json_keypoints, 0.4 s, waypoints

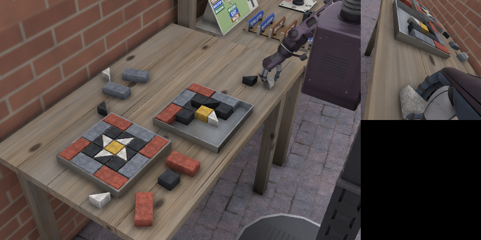R 345 -326 30, 0 0 -100, 64 77 0, 28, tips 13 16 105, 20 56 105, 6 56 106, -8 34 52, -17 33 47. Base. Camera -127 1018 1002, 42 -63 -65, -83 -56 0
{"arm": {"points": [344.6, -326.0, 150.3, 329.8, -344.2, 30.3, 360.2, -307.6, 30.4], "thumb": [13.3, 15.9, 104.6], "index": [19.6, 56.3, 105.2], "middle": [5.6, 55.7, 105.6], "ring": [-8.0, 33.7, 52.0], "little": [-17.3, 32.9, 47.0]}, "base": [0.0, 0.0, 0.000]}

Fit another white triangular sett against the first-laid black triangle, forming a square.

{"arm": {"points": [345.6, -326.1, 184.2, 335.3, -338.7, 64.2, 356.4, -313.3, 64.3], "thumb": [14.4, 30.2, 101.9], "index": [18.9, 50.0, 103.4], "middle": [5.3, 48.3, 103.3], "ring": [-7.9, 33.5, 49.3], "little": [-17.3, 32.9, 44.3]}, "base": [0.1, 0.1, 0.000]}
